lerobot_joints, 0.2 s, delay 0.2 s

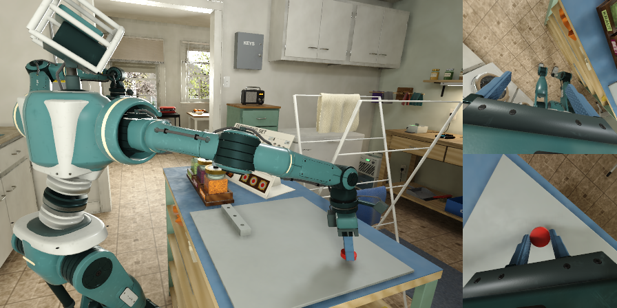R joints 86 96 -105 61 -89 64 -134, 267 -769 48, 4 -21 -98, -98 -19 0, 39. L joints 143 53 -121 120 -57 88 -122, 352 221 287, 0 0 -100, 0 -100 0, 110. Torso joints 424. Base. Camera -436 -784 469, 85 46 -25, 49 -87 3
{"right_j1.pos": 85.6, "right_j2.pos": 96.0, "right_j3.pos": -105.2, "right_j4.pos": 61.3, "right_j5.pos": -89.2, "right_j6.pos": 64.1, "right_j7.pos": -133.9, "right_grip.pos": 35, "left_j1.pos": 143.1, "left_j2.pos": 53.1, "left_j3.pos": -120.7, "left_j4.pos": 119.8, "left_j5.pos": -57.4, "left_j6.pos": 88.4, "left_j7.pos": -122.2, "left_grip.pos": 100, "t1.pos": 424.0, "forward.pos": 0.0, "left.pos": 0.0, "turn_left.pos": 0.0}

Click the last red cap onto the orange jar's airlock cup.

{"right_j1.pos": 93.0, "right_j2.pos": 100.6, "right_j3.pos": -99.5, "right_j4.pos": 86.3, "right_j5.pos": -104.4, "right_j6.pos": 74.7, "right_j7.pos": -119.1, "right_grip.pos": 26, "left_j1.pos": 143.1, "left_j2.pos": 53.1, "left_j3.pos": -120.7, "left_j4.pos": 119.9, "left_j5.pos": -57.4, "left_j6.pos": 88.4, "left_j7.pos": -122.2, "left_grip.pos": 100, "t1.pos": 424.5, "forward.pos": 0.0, "left.pos": 0.0, "turn_left.pos": 0.0}
